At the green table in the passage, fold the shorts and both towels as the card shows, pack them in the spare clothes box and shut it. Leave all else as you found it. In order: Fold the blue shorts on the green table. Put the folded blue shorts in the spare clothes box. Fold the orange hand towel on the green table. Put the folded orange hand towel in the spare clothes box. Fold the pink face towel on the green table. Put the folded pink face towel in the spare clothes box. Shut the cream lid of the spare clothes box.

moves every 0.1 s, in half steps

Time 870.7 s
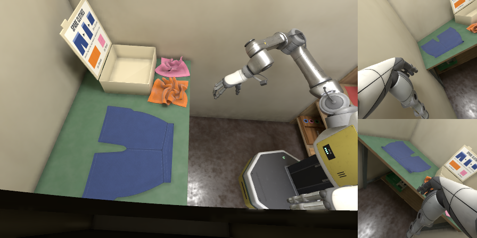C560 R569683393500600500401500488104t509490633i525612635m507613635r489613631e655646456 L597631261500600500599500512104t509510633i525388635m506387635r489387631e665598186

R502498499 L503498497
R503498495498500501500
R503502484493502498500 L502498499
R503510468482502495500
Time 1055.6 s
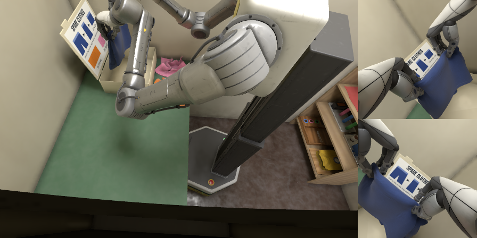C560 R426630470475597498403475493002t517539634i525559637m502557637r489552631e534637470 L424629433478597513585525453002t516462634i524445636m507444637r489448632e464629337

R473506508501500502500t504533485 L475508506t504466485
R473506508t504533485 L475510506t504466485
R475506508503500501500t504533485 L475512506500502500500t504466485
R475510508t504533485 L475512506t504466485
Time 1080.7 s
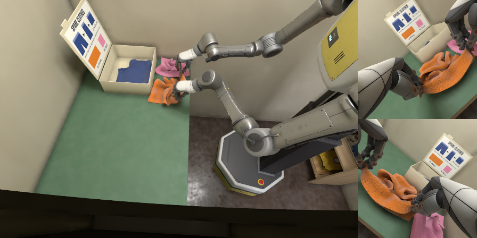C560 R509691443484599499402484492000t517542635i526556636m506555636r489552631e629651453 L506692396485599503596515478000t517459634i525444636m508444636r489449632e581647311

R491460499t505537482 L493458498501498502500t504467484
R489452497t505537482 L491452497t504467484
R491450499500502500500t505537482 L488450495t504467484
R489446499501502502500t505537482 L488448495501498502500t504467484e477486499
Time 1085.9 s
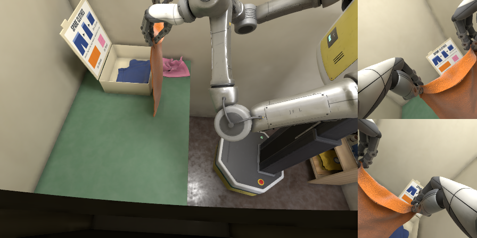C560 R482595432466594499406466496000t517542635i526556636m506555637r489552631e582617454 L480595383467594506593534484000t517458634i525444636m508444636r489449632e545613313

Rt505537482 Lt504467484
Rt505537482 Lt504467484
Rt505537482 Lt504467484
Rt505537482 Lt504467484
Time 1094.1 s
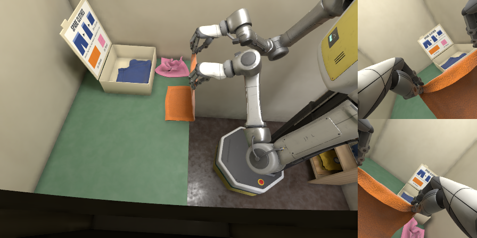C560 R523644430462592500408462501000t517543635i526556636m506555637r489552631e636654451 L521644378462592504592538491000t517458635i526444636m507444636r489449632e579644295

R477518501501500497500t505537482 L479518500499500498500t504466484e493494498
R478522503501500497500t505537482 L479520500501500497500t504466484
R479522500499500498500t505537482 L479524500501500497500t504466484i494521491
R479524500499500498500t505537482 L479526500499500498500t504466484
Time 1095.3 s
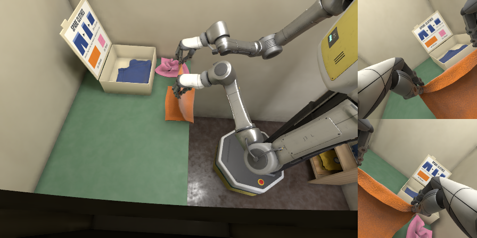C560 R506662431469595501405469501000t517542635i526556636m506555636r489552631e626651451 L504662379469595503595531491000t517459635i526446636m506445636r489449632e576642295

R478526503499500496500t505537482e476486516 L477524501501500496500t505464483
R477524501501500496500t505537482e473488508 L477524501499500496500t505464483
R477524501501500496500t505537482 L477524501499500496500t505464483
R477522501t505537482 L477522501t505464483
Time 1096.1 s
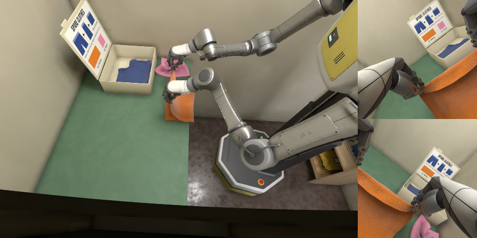C560 R496673431475597500403475501000t517542635i526556636m506555636r489552631e617647451 L493674379475597503596525491000t517459635i526446636m506445636r489449632e573640298

R481520500499500498500t505537482 L481518500499500498500t505464483
R482520502499500498500t505537482e474482512 L481518500499500498500t505464483
R482518502499500498500t505537482e471478522 L482518502499502498500t505464483
R482516503499500498500t505537482e474482510 L484518501499500496500t505464483
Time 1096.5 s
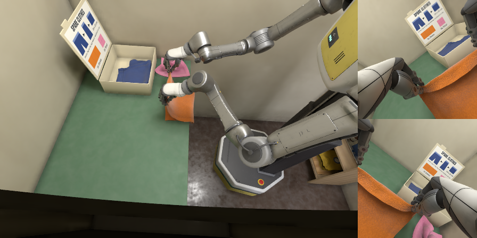C560 R491678431477597500403477501000t517542635i526556636m506555636r489552631e612644453 L489678379477597502597523490000t517459635i526446636m506445636r489449632e571639300

R486516502499500498500t505537482 L485516500t505464483
R485514500501500497500t505537482 L485514500501500497500t505464483
R487512500t505537482 L487512500t505464483
Rt505537482 Lt505464483
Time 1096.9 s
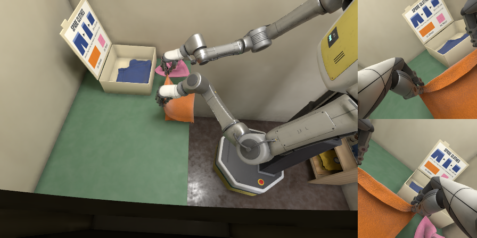C560 R488682432479598501402479501000t517542635i526556636m506555636r489552631e609642452 L485682379479598502597521491000t517459635i526446636m506445636r489449632e570639302

Rt505537482 L500498500t505464483
Rt505537482 Lt505464483
Rt505537482 L502498499t505464483
R502498499t505537482 Lt505464483
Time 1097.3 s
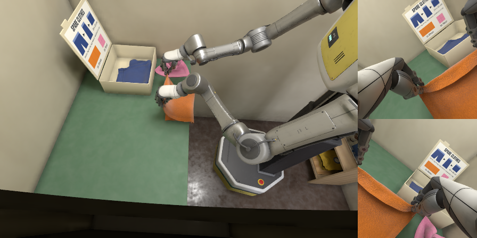C560 R487682432479598501402479501000t517542635i526556636m506555636r489552631e609642452 L485682379479598502597521491000t517459635i526446636m506445636r489449632e570639302

R508500498499500498500t505537482 L508500500t505464483
R516502497t505537482 L516502497499500498500t505464483
R522504497499500498500t505537482 L522504497499500496500t505464483
R524504497499500496500t505537482 L524504497t505464483
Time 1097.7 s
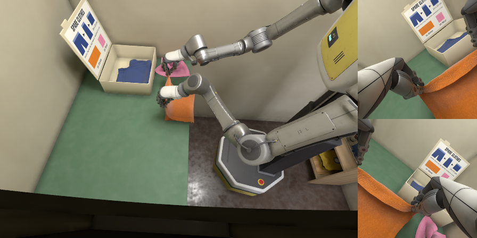C560 R490683431480598500402480501000t517542635i526556636m506555636r489552631e610643452 L487683379481598502598519491000t517459635i526446636m506445636r489449632e571639301

R524506497501500496500t505537482 L524506497499500496500t505464483
R523508499501500496500t505537482 L524508497t505464483e503502495
R523510499t505537482 L525510499501500496500t505464483
R525510499499500496500t505537482 L525512499t505464483
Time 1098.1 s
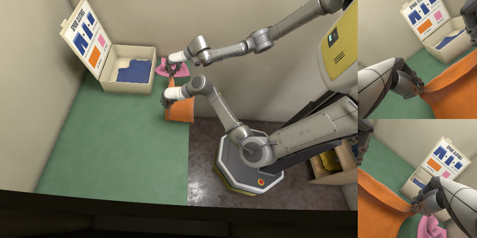C560 R494685431483598500402483501000t517542635i526556636m506555636r489552631e614645453 L492685378482598501598518491000t517459635i526446636m506445636r489449632e573641300

R527512498t505537482 L525512500499500496500t505464483
R527514498501500497500t505537482 L527512500499500496500t505464483
R527518500501500496500t505537482 L527516498t505464483
R525518499501500496500t505537482 L525518499501500496500t505464484
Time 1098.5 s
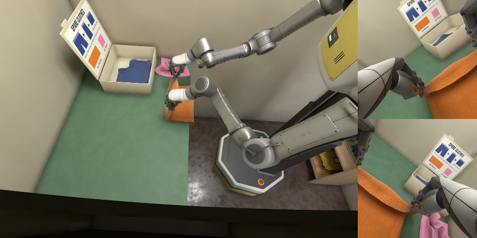C560 R500689431486599500401486501000t517542635i526556636m506555636r489552631e618647453 L498689378485599501598515491000t517459635i526446636m506445636r489449632e577643299

R525516499501500496500t505537482 L525518499t505464484
R527518498499500496500t505537482 L525518499499500496500t505464483
R527520498499500496500t505537482 L527518498499500496500t505464483
R525518499501500496500t505537482 L527518498499500496500t505464483
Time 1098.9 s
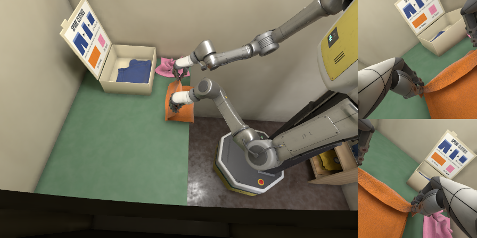C560 R506693430488599500401488501000t517542635i526556636m506555636r489552631e622648453 L503693378489599501599511491000t517459635i527445636m506445636r489449632e580645299

R525518499500500494500t505537482 L525520499500500494500t505464483
R525520499500500494500t505537482 L525520499500500494500t505464483e503502497
R525520499501500496500t505537482 L525520499499502496500t505464483
R524518497501500496500t505537482 L523518499499502496500t505464483
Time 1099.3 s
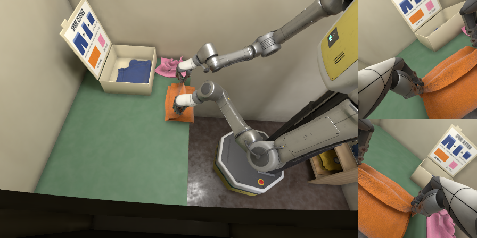C560 R511698430492600501400492501000t517542635i526556636m506555636r489552631e625650453 L509698378492600501599508490000t517459635i527445636m506445636r489449632e582646298

R522520497498500494500t505537482 L522518497500500494500t505464483
R521520500498500494500t505537482 L522520497500500494500t505464483
R521520500501500496500t505537482 L521522500498500494500t505464483
R520520498501500496500t505537482 L521522500498500494500t505464483
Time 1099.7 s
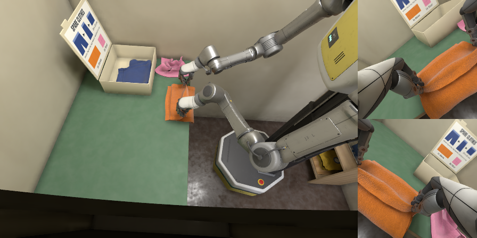C560 R516703430496600500400496501000t517542635i526556636m506555636r489552631e628651453 L513703378497600500599503490000t517459635i527445636m506445636r489449632e584647298

R518520498500500494500t505537482 L518520498501500496500t505464483
R515520500t505537482 L515518500501500496500t505464483
R510520499499500496500t505537482 L510520499t505464483
R506520498t505537482 L506520500499500498500t505464483
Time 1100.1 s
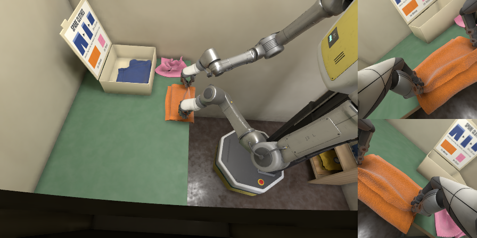C560 R519708430500600500400500501000t517542635i526556636m506555636r489552631e629651452 L516707378500600500600500490000t517459635i527445636m506445636r489449632e586648298

R504518499t505537482 L502520499t505464483
R504520499t505537482 L502520499t505464483
R503516501t505537482e494498502 L504514499t505464483
Rt505537482 Lt505464483
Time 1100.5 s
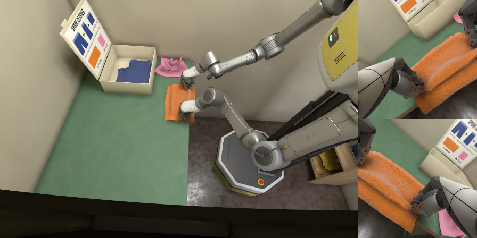C560 R519711429500600499400500501000t517542635i526556636m506555636r489552631e629651451 L517711378500600500600500490000t517459635i527446636m506445636r489449632e587649300

Rt505537482 Lt505464483
Rt505537482 Lt505464483
Rt505537482 Lt505464483
R501500504t505537482 L501502497t505464483
R499492503503500501500t505537482 L499492498t505464483
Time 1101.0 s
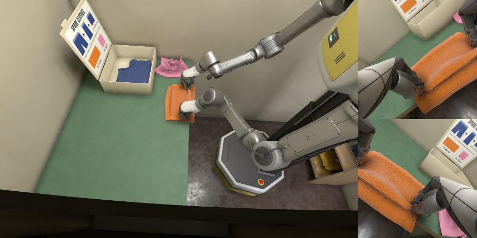C560 R519711429500600500400500501000t517542635i526556636m506555636r489552631e628651452 L516711378500600500600500490000t517459635i527446636m506445636r489449632e587649300

R497482503501500504500t505537482 L495482497499500503500t505464483
R494474502t505537482 L493476498499500504500t505464483e488492495
R494470502501500504500t505537482 L494472500501500504500t505464483
R492470500501500504500t505537482 L492470500501500504500t505464483
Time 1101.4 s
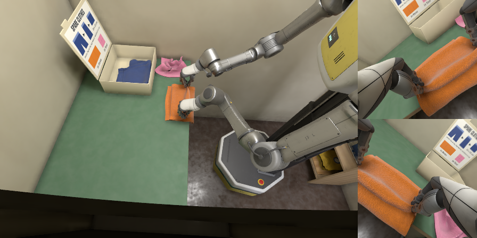C560 R517706430498600500400498501000t517542635i526556636m506555636r489552631e628651453 L515706378498600501599502490000t517459635i527445636m506445636r489449632e586648298

R489470499499500504500t505537482 L489468499499500504500t505464483
R487468500499500504500t505537482 L487468500499500504500t505464483
R485470500501500504500t505537482 L486470502501500504500t505464483
R484470501501500504500t505537482 L484470501501500504500t505464483
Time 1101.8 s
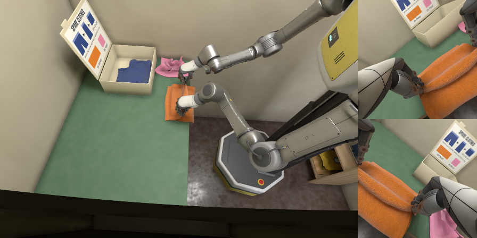C560 R514700430495600500400495501000t517543635i526556636m506556636r489552631e627650453 L511700378495600501599505490000t517459635i527445636m506445636r489449632e584647298

R481468500500500506500t505537482 L481468500500500506500t505464483
R479468500500500506500t505537482 L481468500t505464483
R479468500499500504500t505537482 L479468500501500504500t505464483
R479468500499500504500t505537482 L477468501502500506500t505464483e477488501
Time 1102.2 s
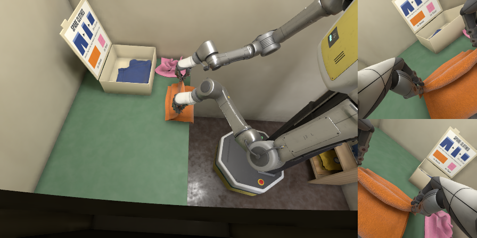C560 R509693430491600500400491501000t517543635i526556636m506556636r489552631e624649454 L506693378491600501599509490000t517459635i527445636m506445636r489449632e581645298

R477468501502500506500t505537482 L477470501500500506500t505464483
R477468501502500506500t505537482 L477470501499500504500t505464483
R477470501499500504500t505537482 L477468501501500504500t505464483
R477470501499500504500t505537482 L477470501502500506500t505464483
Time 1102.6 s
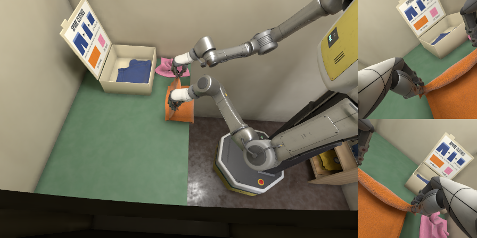C560 R503687431487599500401487501000t517543635i526556636m506556636r489552631e619647454 L500687378488599501599512490000t517459635i527445636m506445636r489449632e577643298

R477470499499500504500t505537482 L475470501500500506500t505464483
R475472500500500506500t505537482 L475470501500500506500t505464483
R473472502t505537482 L475472501t505464483
R475474501501500504500t505537482 L475474500501500504500t505464483
